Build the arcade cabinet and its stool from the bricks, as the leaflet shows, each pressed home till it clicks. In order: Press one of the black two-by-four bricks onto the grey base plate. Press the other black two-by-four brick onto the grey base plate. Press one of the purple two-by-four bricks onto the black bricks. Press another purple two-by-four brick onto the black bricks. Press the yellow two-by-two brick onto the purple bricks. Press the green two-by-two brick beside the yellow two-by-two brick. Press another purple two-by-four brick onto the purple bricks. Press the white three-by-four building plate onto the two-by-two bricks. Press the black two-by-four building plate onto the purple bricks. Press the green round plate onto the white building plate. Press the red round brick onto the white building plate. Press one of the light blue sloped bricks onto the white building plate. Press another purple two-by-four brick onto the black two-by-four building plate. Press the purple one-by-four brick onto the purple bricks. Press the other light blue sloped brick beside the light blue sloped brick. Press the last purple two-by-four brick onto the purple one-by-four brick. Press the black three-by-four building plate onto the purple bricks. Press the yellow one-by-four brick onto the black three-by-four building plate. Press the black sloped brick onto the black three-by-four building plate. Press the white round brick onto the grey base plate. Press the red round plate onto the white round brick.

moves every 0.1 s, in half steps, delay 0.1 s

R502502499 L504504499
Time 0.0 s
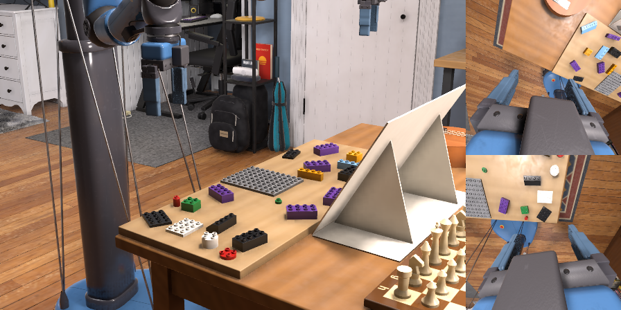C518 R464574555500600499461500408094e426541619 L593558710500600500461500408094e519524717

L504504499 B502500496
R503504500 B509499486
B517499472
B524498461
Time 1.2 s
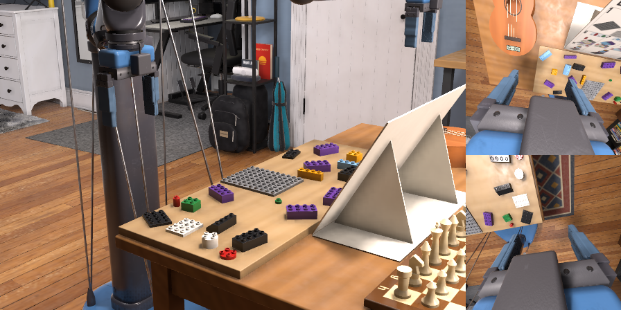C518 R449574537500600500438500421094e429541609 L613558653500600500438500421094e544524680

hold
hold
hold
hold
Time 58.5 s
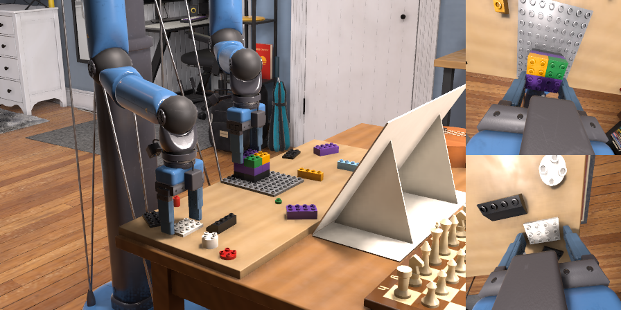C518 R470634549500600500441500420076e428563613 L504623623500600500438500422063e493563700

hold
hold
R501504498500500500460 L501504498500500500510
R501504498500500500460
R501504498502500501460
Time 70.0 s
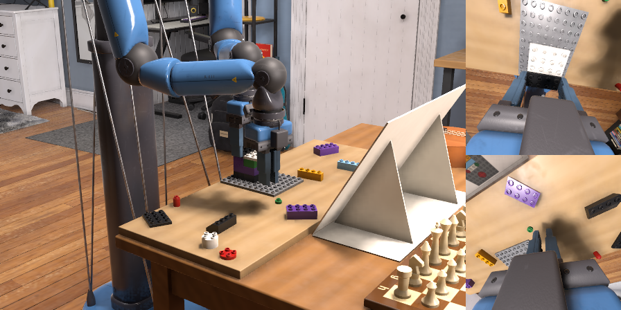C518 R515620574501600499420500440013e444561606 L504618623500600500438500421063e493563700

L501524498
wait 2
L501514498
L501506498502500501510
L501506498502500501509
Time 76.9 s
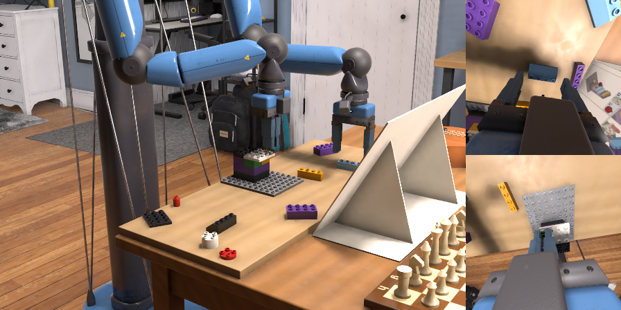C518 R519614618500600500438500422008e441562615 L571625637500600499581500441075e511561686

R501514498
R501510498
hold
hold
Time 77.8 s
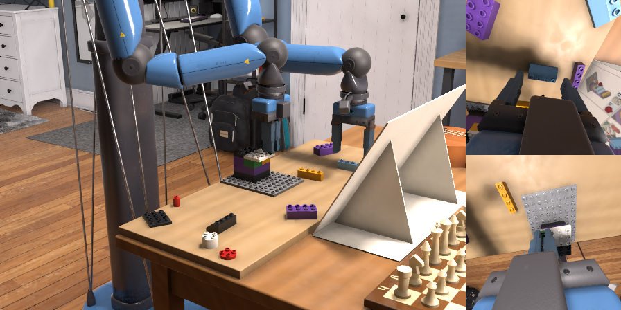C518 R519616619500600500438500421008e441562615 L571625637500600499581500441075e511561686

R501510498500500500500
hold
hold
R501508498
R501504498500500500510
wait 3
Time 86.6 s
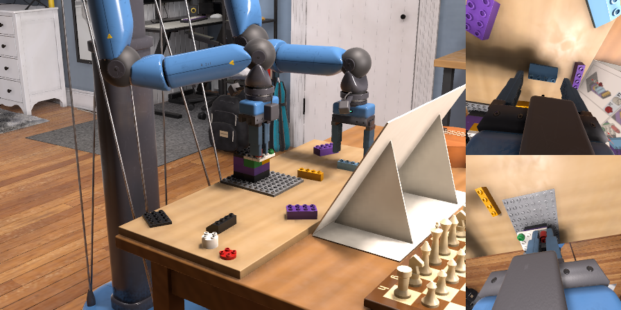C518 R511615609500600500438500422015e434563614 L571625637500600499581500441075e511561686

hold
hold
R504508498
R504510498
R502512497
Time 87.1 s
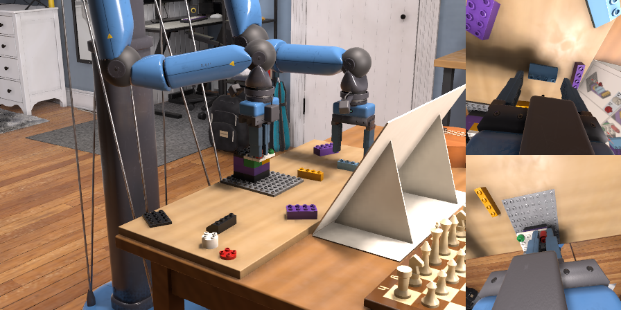C518 R511616609500600500438500422015e434563614 L571625638500600499581499441075e511561686

hold
R502510497
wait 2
R502508497 L502518497
R502506497 L502530497502500501500
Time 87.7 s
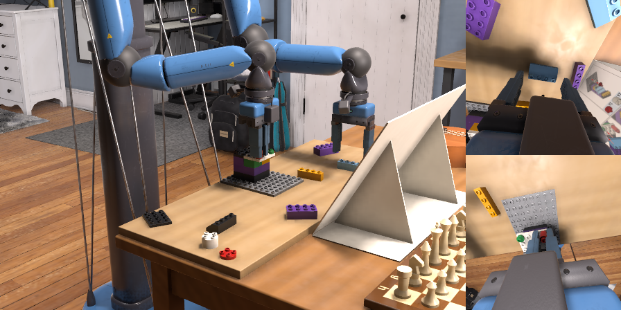C518 R511616609500600500438500422015e434563614 L571625638500600499581499441075e511561686

L504532498
L504530498
L501526498
L501520498
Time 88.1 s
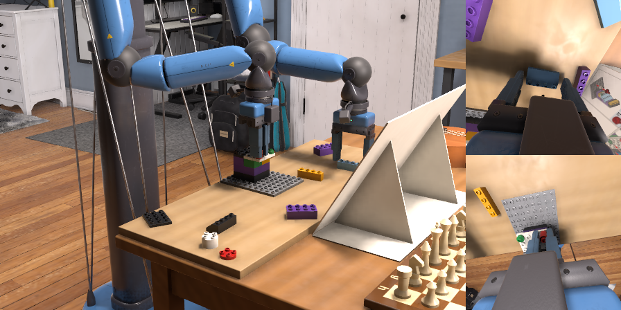C518 R511616609500600500438500422015e434563614 L571632637500600500581500441075e512560685

L502514497
L502510497
hold
hold
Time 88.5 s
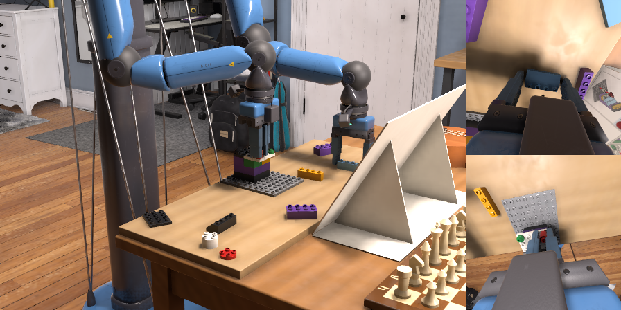C518 R511616609500600500438500422015e434563614 L571633637500600500581500441075e512560685

R502506497500500500510 L503506500500500500460
L503506500500500500460
L502504497500500500460
L502504497
R503502500 L501504498500500500460
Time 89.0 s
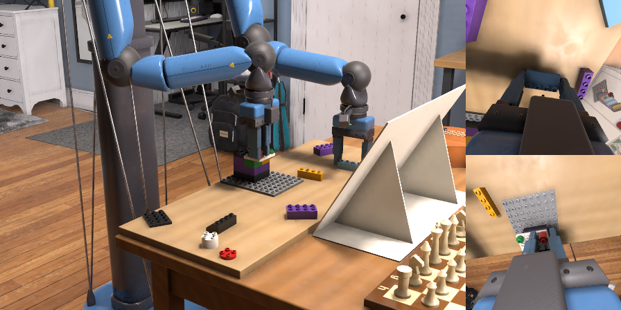C518 R511616609500600500438500422025e434563614 L571633637500600500581500441063e512560685

L503504500500500500490
L503504500500500500490
L501504498500500500490
hold
hold
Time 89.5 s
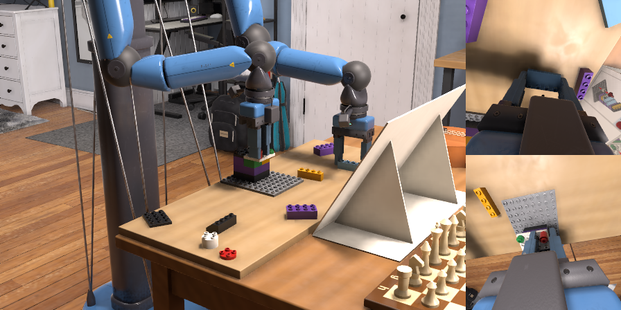C518 R511616609500600500438500422025e434563614 L571633637500600500581500441063e512560685

hold
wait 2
R501482498 L501468498502504501500
R503462495 L495434497502514501500
R512464476500510500500 L477428491500536500500
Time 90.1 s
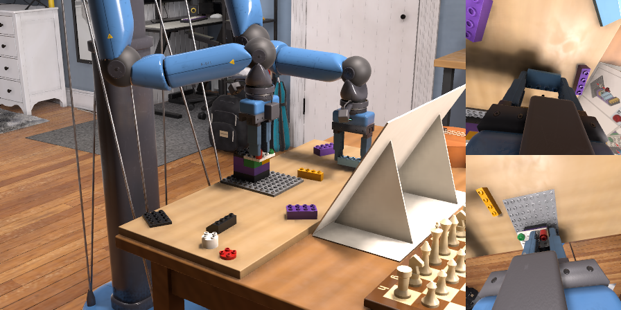C518 R511613609500600500438500422025e434563614 L571628637500600500579500439063e511561685

R521478456500524500540 L460438484500558500500
R533496428500540500540 L446452479502570501500
R543514408499552502540 L437464478502576501500
R549524400499556502540 L431474476502576501500
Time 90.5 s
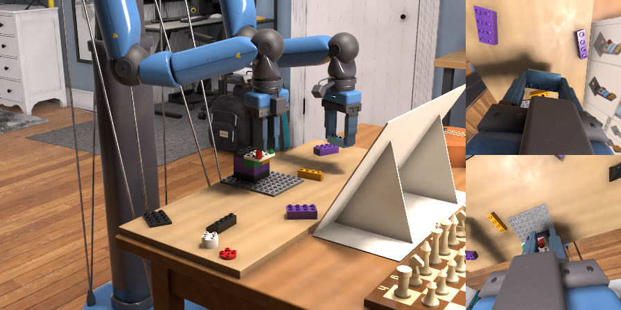C518 R516609597500600500422500438030e439562612 L561615634501600500546500411063e506562687

R550528398500556500539 L426478473500576503500
R547530399500554500500 L417480471500576503500
R545532402498554499500 L407482469500576500500
R541538414498548499500 L395484465500574500500
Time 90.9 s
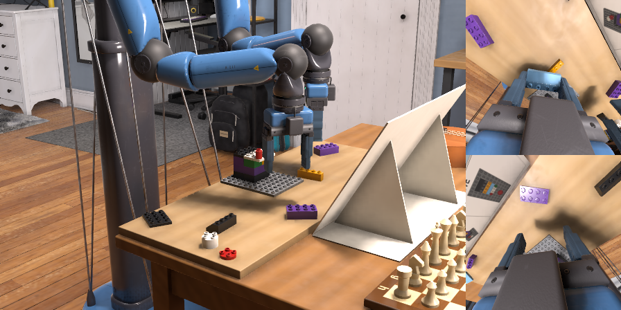C518 R526615575499600501403499475076e453559604 L544609628501600500489500401063e500563691

R534544431498538499500 L386488464500570503500
R521546456498524499500 L389496463500556503500
R511544481498510499500 L398504468500542503500
R506530495 L422514475499526502500
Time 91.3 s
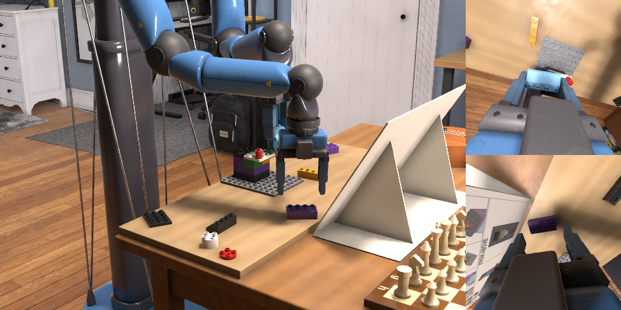C518 R532623563500600500400500500076e463554596 L519606621501600501445501416063e495563694

L449520482499512502500
L475514490
L493506495
hold
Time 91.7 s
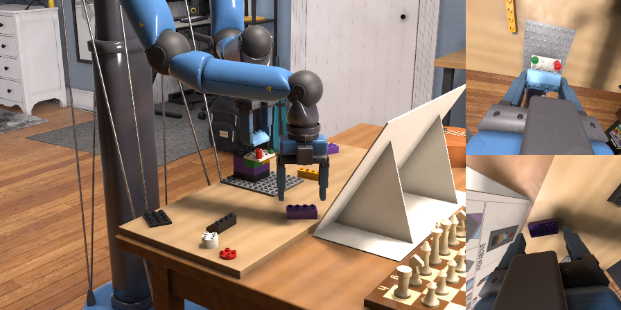C518 R532625562500600500400500500076e463554596 L510609618500600500438500422063e495563694

hold
hold
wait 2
R504506498 L501502498
hold
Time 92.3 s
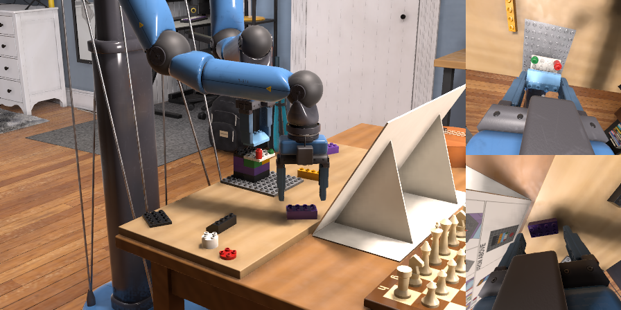C518 R532625563500600500400500500076e463554596 L510609618500600500438500422063e495563694

hold
hold
L501514498
L500524497
L501526498500500503500
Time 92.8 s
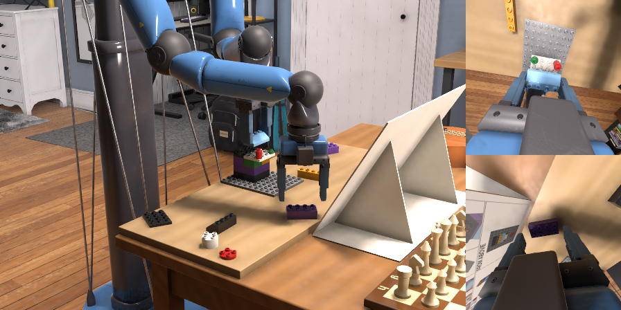C518 R532625562500600500400500500076e464554596 L509610618500600500438500422063e494563694

L504522498
L504518498500500500500
L502514497
L502512497
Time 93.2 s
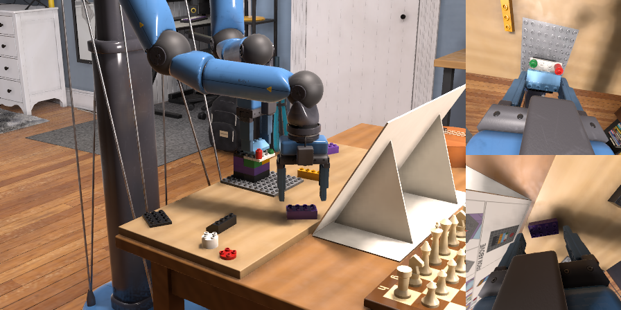C518 R532625562500600500400500500076e464554596 L510614618499600500438500422063e494563694

L502510497
hold
hold
L501514498
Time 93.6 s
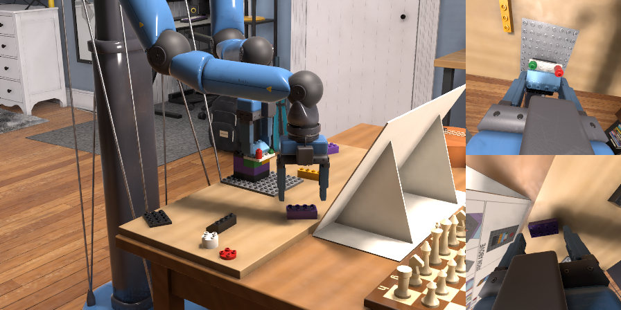C518 R532625563500600500400500500076e464554596 L510615618500600500438500422063e495563694

L501522498
L501526498
L501528498
hold
hold
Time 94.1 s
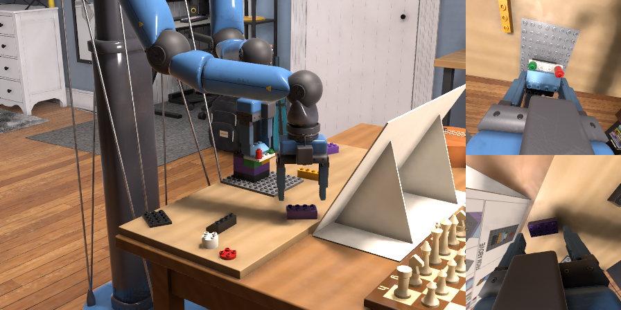C518 R532625563500600500400500500076e464554596 L510616618500600500438500422063e495563694

R503518495 L501514498
R503530495 L501506498
R503536495
R505534496
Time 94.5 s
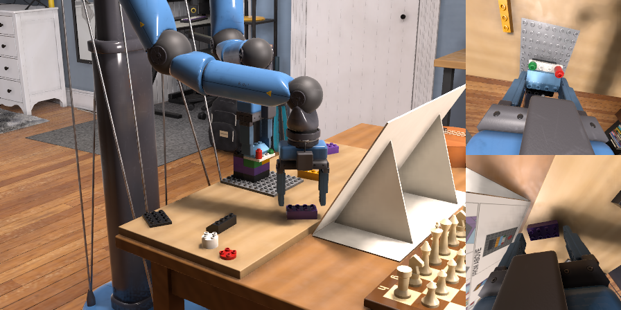C518 R532629562500600500400500500076e464553596 L510616618500600500438500422063e494563694

R503528500
R503520500
R504514498
R504510498
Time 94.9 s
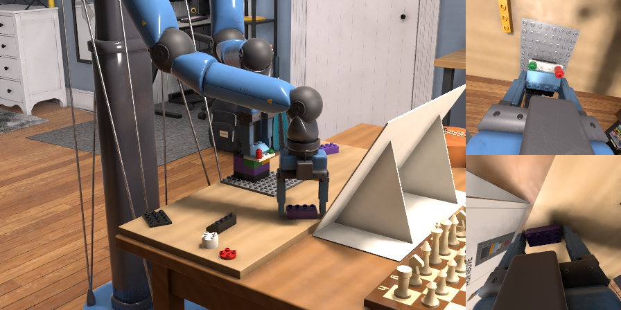C518 R532633562500600500400500500076e465553595 L510616618500600500438500422063e494563694

hold
hold
R502506497502500501460 L501506498500500500510
R502506497502500501460
R505506496500500500460
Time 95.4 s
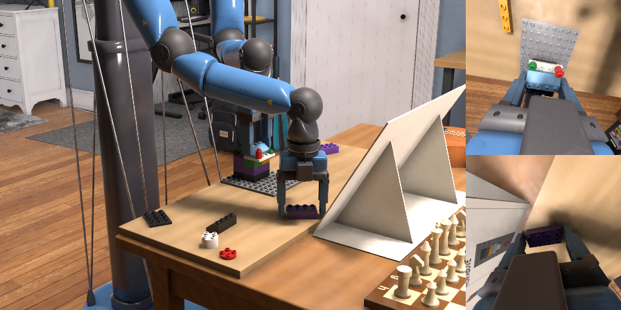C518 R532634562500600500400500500076e466552595 L510616618500600500438500422063e494563694

R504506498
hold
R503504500500500500460
R504504498500500500490
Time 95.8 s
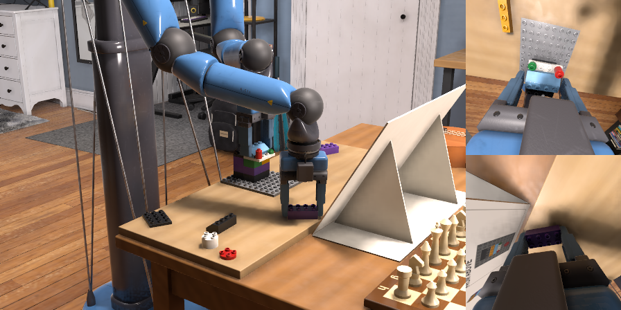C518 R532634562500600500400500500063e466552595 L510616618500600500438500422073e494563694

R502506497500500500490
R502506497500500500490
hold
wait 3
R502470501 L501474498
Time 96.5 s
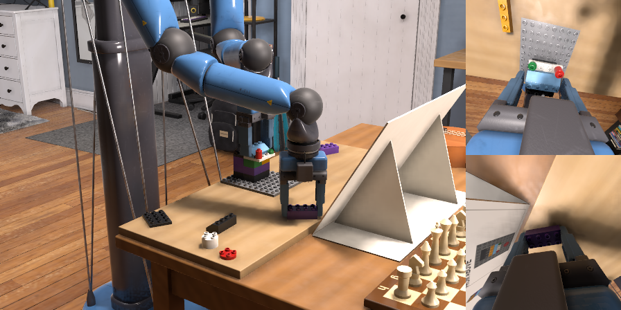C518 R532634562500600500400500500063e466552595 L510616618500600500438500422073e494563694

R499434509499492502500 L510448500
R487422532499472502500 L545458502
R472426561502454501500 L585484508500498500503
R462440586502442501500 L610502514500496500500
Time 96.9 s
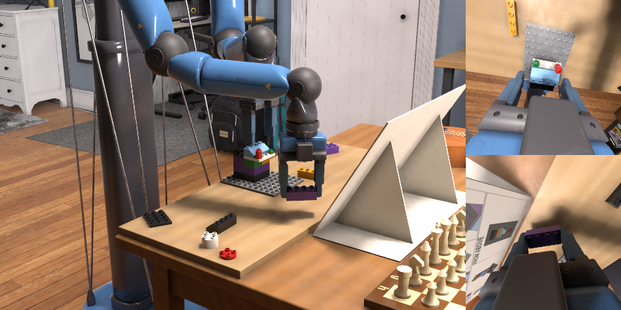C518 R531621565500600499400500490063e461555598 L514608618500600500438500422073e495563693

R454454600500438503500 L622512515501496498500
R449468608500442503500 L626516513501494498500
R449476611502446501500 L626520513501492498500
R448484612502452501500 L626524513501492498500
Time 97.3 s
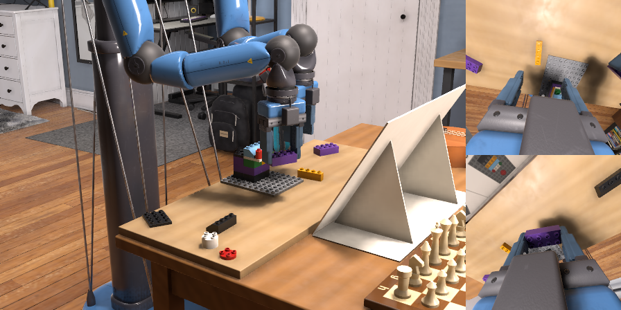C518 R521610586500600499414500449063e447561608 L539609621499600500441500419076e500562688

R446490611502460504500 L626526513501492498500
R448498605502470504500 L623530513501490498500
R455504595502478501500 L621536512500490500500
R465514574502486501500 L614540512498488499500
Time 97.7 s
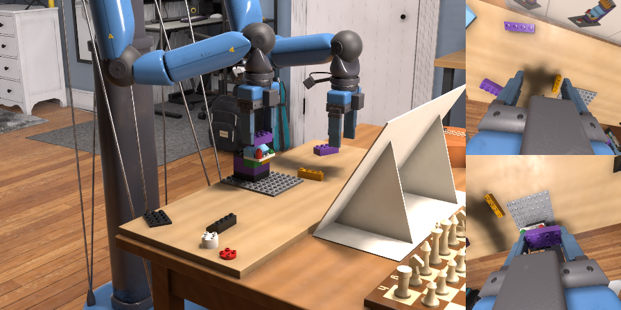C518 R510606610500600499433499426063e433563614 L566614624499600500446500416076e512559680

R478520548502492501500 L601542510500488497500
R490516525 L570544505501492498500
R497508508 L539542500501496498500
L517530500
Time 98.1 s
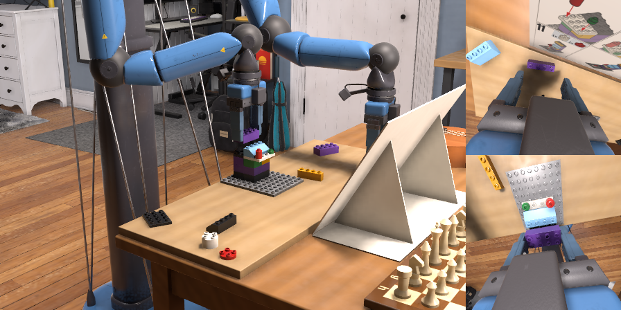C518 R504609622500600499438499421063e428563614 L586622627499600500453500412076e526554674

hold
hold
hold
hold
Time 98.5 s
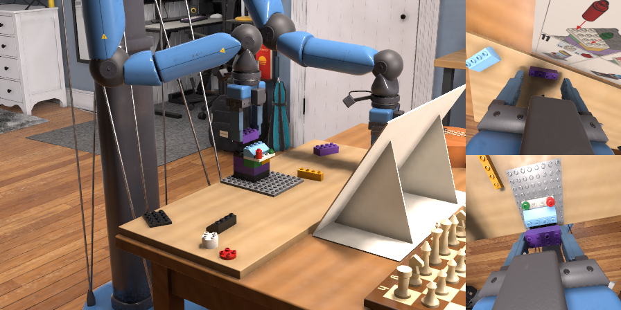C518 R504609622500600499438499421063e427563614 L588625627500600500454500411076e527553673

hold
L505506496
L505508496
hold
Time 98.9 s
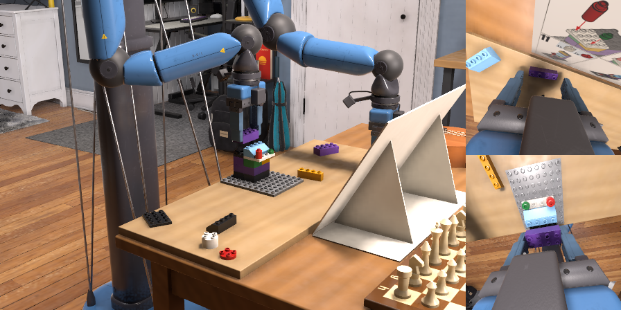C518 R504609622500600499438499421063e427563614 L588625627500600500454500411076e527553673

L502504497
hold
hold
R501506498
R502510501
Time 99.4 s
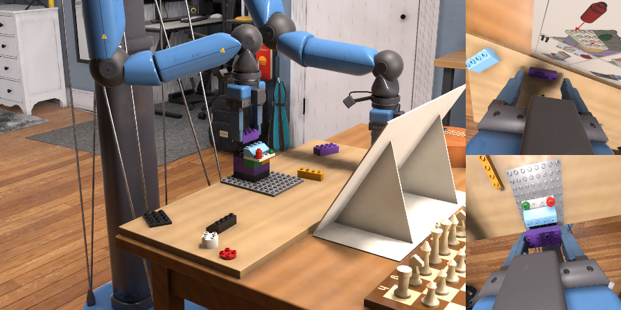C518 R504609622500600499438499421063e427563614 L588625627500600500454500411076e527553673

R502516501
R500520500
R501522498501500498500
R504522498
